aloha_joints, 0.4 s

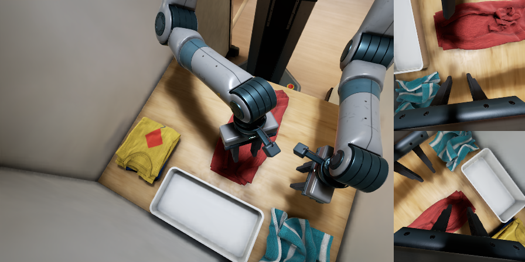R joints 43 9 -52 87 34 -97 18, 640 -3 190, 18 8 -98, 56 -82 4, 46. L joints 31 -1 -6 77 7 -108 -91, 651 171 132, -1 -8 -100, -99 15 0, 46. Torso joints 931. Camera 789 -23 812, -27 -21 -94, -31 94 -12
[0.549, -0.021, -0.101, 1.345, 0.126, -1.890, -1.585, 0.36, 0.758, 0.149, -0.910, 1.521, 0.587, -1.701, 0.317, 0.36, 0.931]

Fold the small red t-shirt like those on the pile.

[0.549, -0.021, -0.101, 1.345, 0.127, -1.891, -1.585, 0.36, 0.731, 0.099, -0.718, 1.388, 0.494, -1.715, -0.212, 0.36, 0.930]
